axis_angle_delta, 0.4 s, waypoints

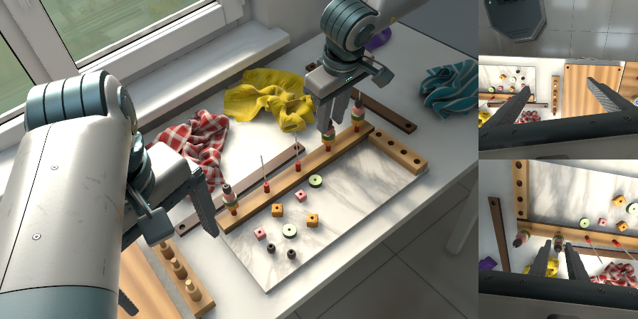R 599 -109 128, 15 -3 -99, 18 98 0, 32. L 507 348 301, 0 0 -100, 0 100 0, 128. Camera 219 409 780, 54 -38 -76, -70 -69 -15

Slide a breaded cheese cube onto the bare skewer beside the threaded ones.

right position: -1.2 0.3 0.5; rotation: 0.53 -0.34 -0.77 0.6
left position: 0.0 0.0 0.0
